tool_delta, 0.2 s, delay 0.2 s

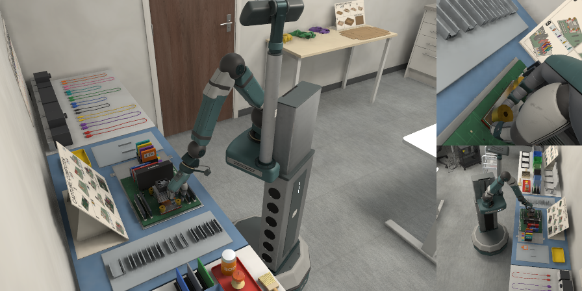R -172 1012 1065, 0 100 0, -80 0 -60, 9, tips 15 31 124, 15 65 126, 6 44 74. Base. Camera 1064, 0 57 82, 100 1 0

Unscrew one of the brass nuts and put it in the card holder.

R500501491500500500491t499504499i500494498m500500500 B500500500
